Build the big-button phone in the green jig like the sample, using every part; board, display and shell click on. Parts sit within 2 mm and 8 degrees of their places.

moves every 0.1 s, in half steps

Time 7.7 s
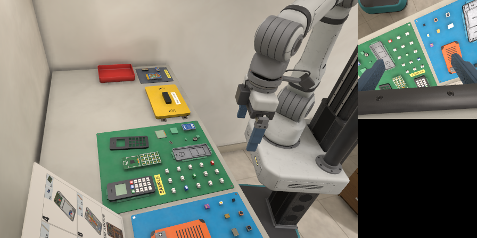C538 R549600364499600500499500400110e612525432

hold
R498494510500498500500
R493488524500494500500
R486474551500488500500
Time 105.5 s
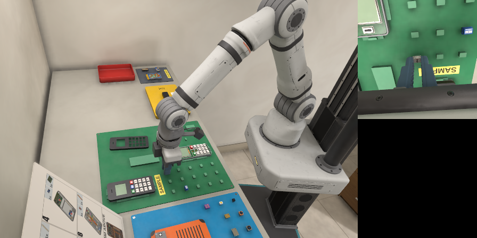C538 R504660381499600500529501404011e569542414

R502494502
R502486502498500500500
R513482511
R531486531500500500496
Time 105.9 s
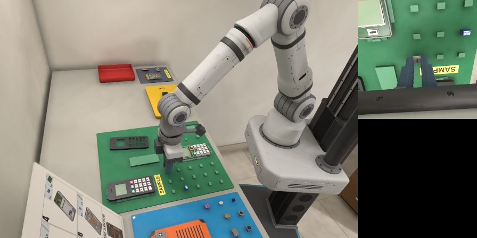C538 R506658382499600500529500404011e570541416

R552492550500500500508
R567496567
R576500575
R578500576
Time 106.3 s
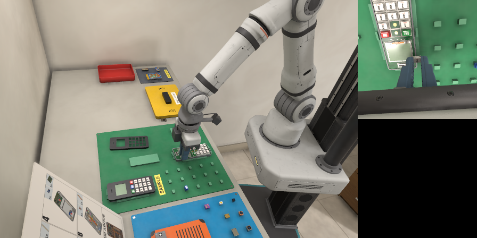C538 R520657396498600499530500404011e580534423

R567500565502502500500
R550500550
R529502529
R513508511
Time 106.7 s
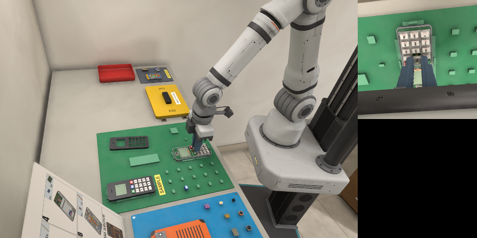C538 R529658405498600500529500404011e588530429

R502510502
R500508500
R500504500
hold
hold
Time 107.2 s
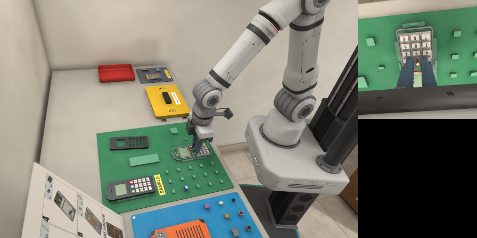C538 R529659406499600500529501404011e587530428

R498500500
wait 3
R500500500500500500510
R500500500500500500504
R500496500
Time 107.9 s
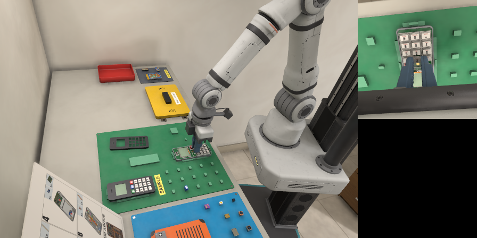C538 R529659406499600500529501404015e587530428

R500488500
R497486488500500500505
R493492468
R485500441
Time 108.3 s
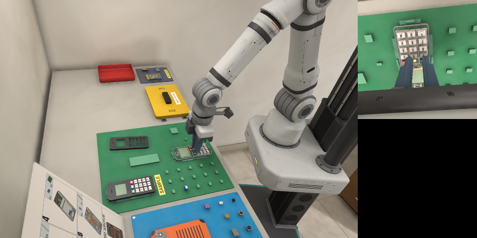C538 R528657403499600500529501404017e588530428

R480502417
R476502405
R475502401
R475504401
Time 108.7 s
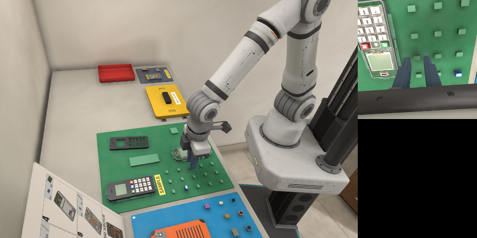C538 R524658384499600501529501404020e582534419

R475504403
R480504419
R485502443
R493504468
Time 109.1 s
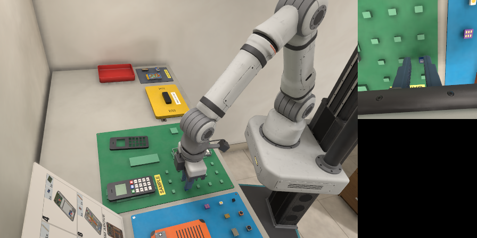C538 R520658367499600501529501404020e577539409

R497510488
R500512498
hold
hold
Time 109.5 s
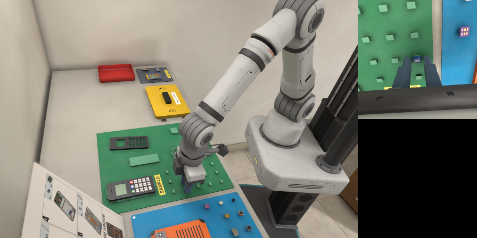C538 R519660365499600500529500404020e576540408

R500500500
hold
R500500500500498500489
hold
hold
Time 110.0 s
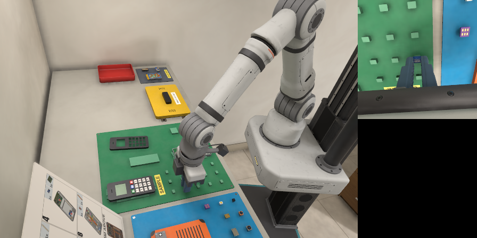C538 R519660365499600500529500404011e576540408

hold
R500494500
R500486502
R503484514500500500496
R505488532500500500508
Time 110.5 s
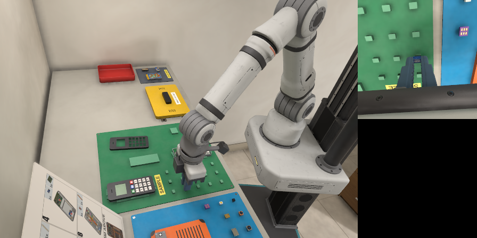C538 R519658366499600500529500404011e577539409

R511492556
R516496579
R518498593
R519498599500502500500
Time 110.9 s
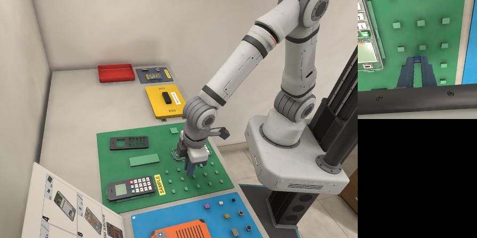C538 R522657381499600500530500404011e581535417

R519500597
R518500593
R514500579
R509498556
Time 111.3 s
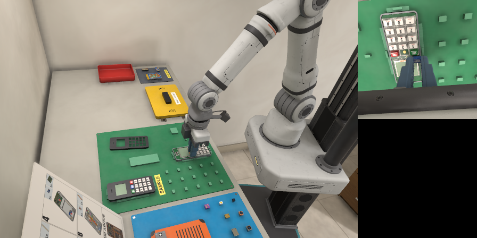C538 R526657401499600499529500404011e586531427

R505502532
R503508512
R500510502
R500508500
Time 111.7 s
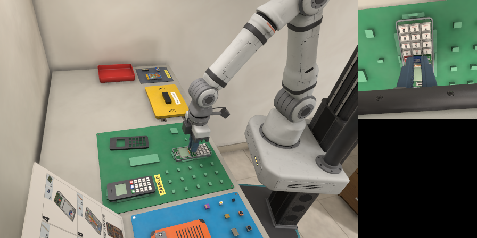C538 R526658405499600500529500404011e586531428

R500504500
hold
hold
hold
R500500498
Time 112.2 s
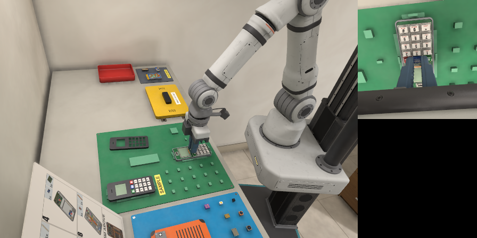C538 R526659405499600500529500404011e585531428

hold
R500500500
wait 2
R500500500500500500510
R500500500500500500504
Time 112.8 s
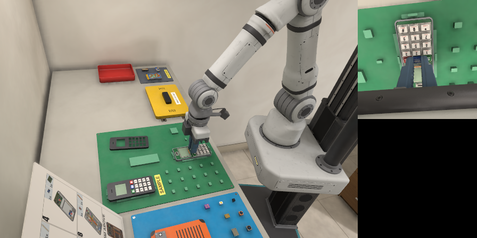C538 R526659405499600500529500404014e585531428

R500498500
R500492500
R500484500500500500540
R500484500500500500540
